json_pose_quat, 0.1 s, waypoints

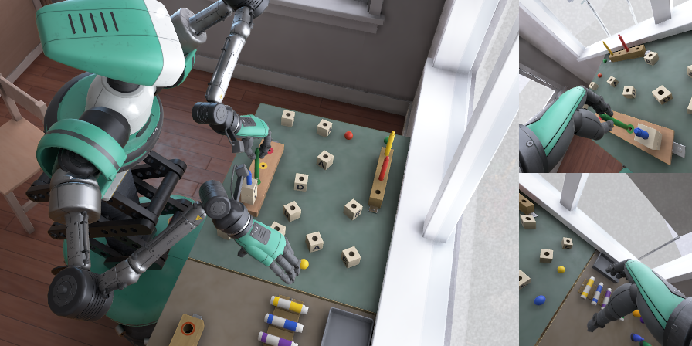R 562 -267 175, 0 0 -100, 100 0 0, 96, tips 15 -12 123, 21 106 124, 4 106 125, -13 107 122, -28 104 102. L 435 44 138, 3 5 -100, -69 -72 -6, 6, tips 16 -36 124, 24 -56 125, 6 -57 125, -10 -41 61, -21 -40 55. Base. Camera 708 -805 1157, -19 60 -78, 95 31 1
{"right": {"position": [0.562, -0.267, 0.175], "rotation": [0.001, 0.706, 0.708, -0.002], "gripper": 0.096, "thumb": [0.015, -0.012, 0.123], "index": [0.021, 0.106, 0.124], "middle": [0.004, 0.106, 0.125], "ring": [-0.013, 0.107, 0.122], "little": [-0.028, 0.104, 0.102]}, "left": {"position": [0.435, 0.044, 0.138], "rotation": [0.031, -0.928, 0.371, -0.004], "gripper": 0.006, "thumb": [0.016, -0.036, 0.124], "index": [0.024, -0.056, 0.125], "middle": [0.006, -0.057, 0.125], "ring": [-0.010, -0.041, 0.061], "little": [-0.021, -0.040, 0.055]}, "base": [0.000, 0.000, 0.000]}

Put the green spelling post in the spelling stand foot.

{"right": {"position": [0.561, -0.267, 0.176], "rotation": [0.000, 0.707, 0.707, 0.000]}, "left": {"position": [0.435, 0.038, 0.132], "rotation": [0.033, -0.928, 0.372, -0.003], "gripper": 0.000, "thumb": [0.015, -0.042, 0.123], "index": [0.023, -0.054, 0.125], "middle": [0.006, -0.055, 0.125], "little": [-0.020, -0.040, 0.056]}}
